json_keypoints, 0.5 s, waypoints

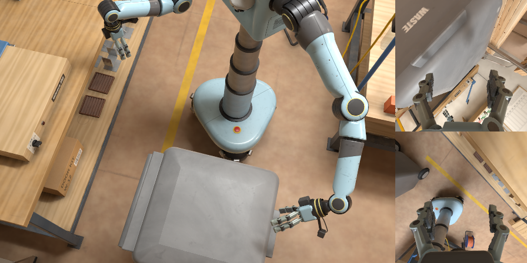R 516 -241 939, 0 0 -100, 0 -100 0, 104. L 368 712 945, 78 -33 -54, 62 30 72, 104. Camera 759 811 2370, -21 -34 -92, -86 51 0
{"right": {"points": [515.9, -240.8, 1059.4, 515.9, -178.7, 939.5, 515.9, -302.7, 939.4]}, "left": {"points": [274.4, 751.6, 1009.5, 406.4, 730.9, 989.6, 328.9, 693.8, 900.2]}}

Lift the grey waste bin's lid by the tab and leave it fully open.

{"right": {"points": [516.2, -240.9, 1059.1, 516.2, -178.9, 939.0, 516.2, -302.9, 939.1]}, "left": {"points": [208.2, 770.5, 962.6, 339.2, 768.7, 929.4, 258.9, 723.0, 846.7]}}
